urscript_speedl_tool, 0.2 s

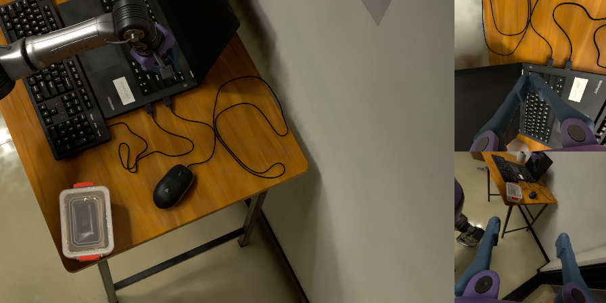R -170 1325 21, 23 42 88, 97 -17 -17, 100. L -6 1474 816, 38 92 2, -68 29 -68, 0. Camera 2349, 7 92 39, 100 -8 0

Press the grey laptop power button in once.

speedl(in_tool([0.000, 0.000, 0.000, 0.00, 0.00, 0.00]), a=5) # right
rq_move(0) # right
speedl(in_tool([-0.049, -0.096, 0.090, 0.03, -0.39, 0.24]), a=5) # left
rq_move(254) # left
